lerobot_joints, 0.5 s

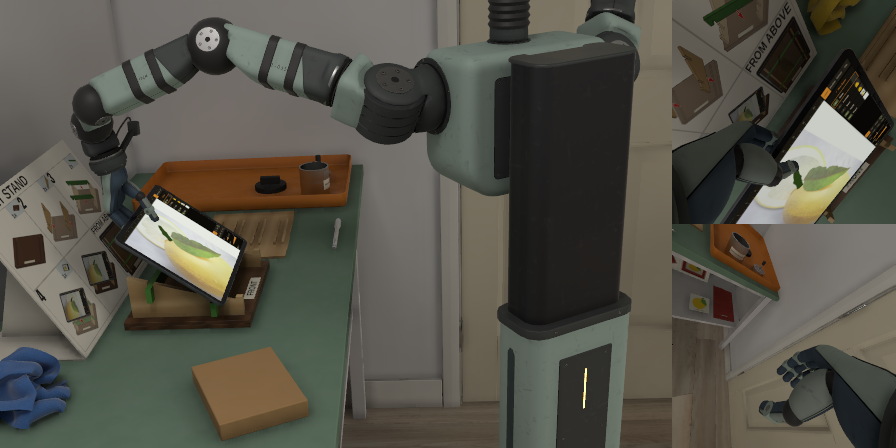R joints 153 30 -31 123 -21 5 -51, 433 -372 157, 0 0 -100, 98 18 0, 38, tips 12 14 104, 17 65 106, 3 64 105, -11 65 102. L joints 123 42 -50 57 -60 -59 49, 369 551 165, -39 -66 -64, -37 -53 76, 1, tips 12 -35 104, 18 -50 104, 5 -48 105, -11 -48 101. Torso joints 750. Base. Camera -1052 805 688, 85 -37 -37, -42 -91 -6
{"right_j1.pos": 152.9, "right_j2.pos": 29.9, "right_j3.pos": -30.8, "right_j4.pos": 122.8, "right_j5.pos": -20.5, "right_j6.pos": 4.7, "right_j7.pos": -50.6, "right_grip.pos": 47, "right_thumb_x.pos": 12.1, "right_thumb_y.pos": 13.6, "right_thumb_z.pos": 104.4, "right_index_x.pos": 17.4, "right_index_y.pos": 64.6, "right_index_z.pos": 105.7, "right_middle_x.pos": 3.3, "right_middle_y.pos": 64.4, "right_middle_z.pos": 105.2, "right_ring_x.pos": -10.7, "right_ring_y.pos": 65.0, "right_ring_z.pos": 102.0, "left_j1.pos": 122.6, "left_j2.pos": 42.0, "left_j3.pos": -50.1, "left_j4.pos": 56.8, "left_j5.pos": -60.1, "left_j6.pos": -59.5, "left_j7.pos": 49.1, "left_grip.pos": 1, "left_thumb_x.pos": 12.4, "left_thumb_y.pos": -35.4, "left_thumb_z.pos": 103.6, "left_index_x.pos": 18.1, "left_index_y.pos": -49.6, "left_index_z.pos": 104.5, "left_middle_x.pos": 4.8, "left_middle_y.pos": -48.3, "left_middle_z.pos": 104.8, "left_ring_x.pos": -10.8, "left_ring_y.pos": -47.6, "left_ring_z.pos": 101.4, "t1.pos": 749.8, "forward.pos": 0.0, "left.pos": 0.0, "turn_left.pos": 0.0}

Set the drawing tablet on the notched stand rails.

{"right_j1.pos": 152.9, "right_j2.pos": 30.0, "right_j3.pos": -30.8, "right_j4.pos": 122.7, "right_j5.pos": -20.6, "right_j6.pos": 4.7, "right_j7.pos": -50.6, "right_grip.pos": 48, "right_thumb_x.pos": 12.2, "right_thumb_y.pos": 13.6, "right_thumb_z.pos": 104.4, "right_index_x.pos": 17.3, "right_index_y.pos": 64.1, "right_index_z.pos": 104.9, "right_middle_x.pos": 3.3, "right_middle_y.pos": 64.0, "right_middle_z.pos": 105.2, "right_ring_x.pos": -10.6, "right_ring_y.pos": 65.0, "right_ring_z.pos": 101.9, "left_j1.pos": 107.0, "left_j2.pos": 52.7, "left_j3.pos": -26.2, "left_j4.pos": 38.0, "left_j5.pos": -45.8, "left_j6.pos": -70.4, "left_j7.pos": 45.6, "left_grip.pos": 0, "left_thumb_x.pos": 10.2, "left_thumb_y.pos": -52.3, "left_thumb_z.pos": 95.6, "left_index_x.pos": 17.7, "left_index_y.pos": -42.4, "left_index_z.pos": 102.0, "left_middle_x.pos": 4.4, "left_middle_y.pos": -38.4, "left_middle_z.pos": 99.7, "left_ring_x.pos": -10.1, "left_ring_y.pos": -44.0, "left_ring_z.pos": 99.7, "t1.pos": 750.1, "forward.pos": 0.0, "left.pos": 0.0, "turn_left.pos": 0.0}
